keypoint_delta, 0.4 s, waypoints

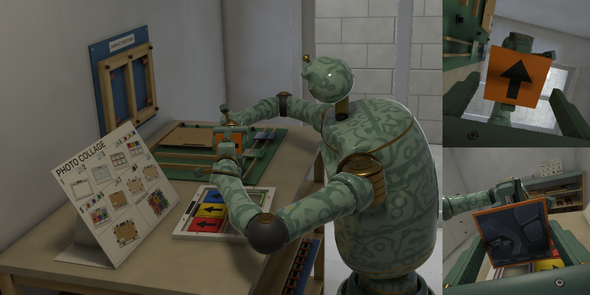R -11 608 1664, -7 0 -100, -100 0 7, 79. L -12 606 1628, 6 0 100, 0 -100 0, 90. Base. Camera 791, -2 35 94, 100 6 0

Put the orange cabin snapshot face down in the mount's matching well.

R500500500494500500506500500 L500501519501500499501500499 B500500500
